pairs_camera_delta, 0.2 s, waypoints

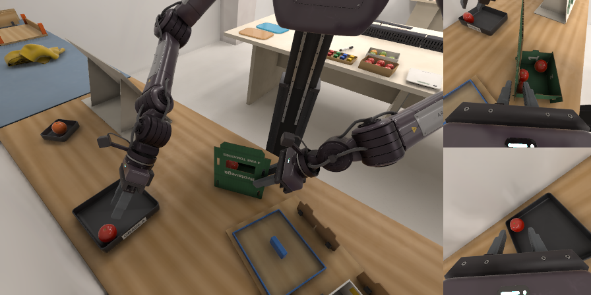R -256 146 555, -46 89 9, -44 -31 85, 47. L 103 85 619, -69 35 64, 31 -65 69, 24. Base. Camera 1373, 2 -72 -69

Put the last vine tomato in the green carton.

R: position x=-10 y=+23 z=+1 rotation rx=+0.5 ry=-0.1 rz=+0.0 grip=+4 | L: position x=+7 y=+4 z=-4 rotation rx=+0.1 ry=-0.5 rz=-0.5 | base forward=+0 left=+0 turn_left=+0.0
